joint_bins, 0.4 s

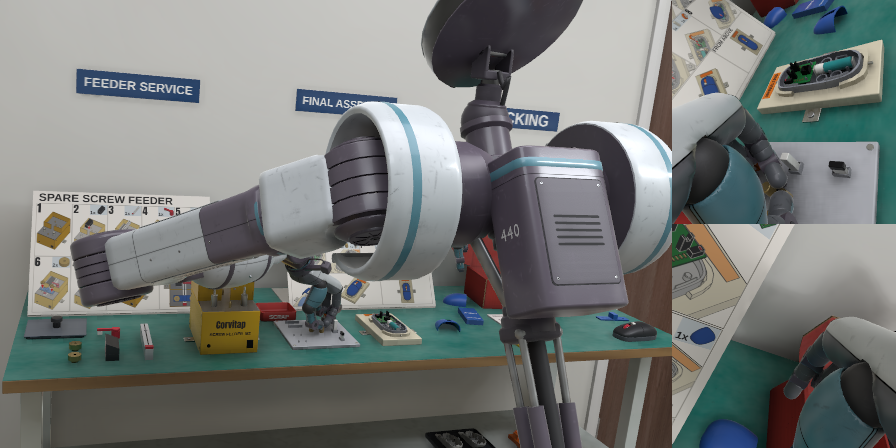R joints 120 54 -105 83 53 -70 67, 868 -479 122, -10 -18 -98, 86 -50 0, 40, tips 21 16 153, 21 100 155, 9 54 93. L joints 86 41 -75 109 60 -53 10, 675 8 19, 1 -1 -100, -56 83 -2, 0, tips 25 -45 133, 27 -71 135, 9 -54 91. Torso joints 436. Base. Camera -741 604 563, 90 -39 -19, -38 -92 9

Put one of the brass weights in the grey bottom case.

128 128 128 128 128 128 128 87 128 128 128 128 128 128 128 128 128 133 127 133 136 123 116 146 0 128 127 128 128 128 128 128 128 125 128 128 128 128
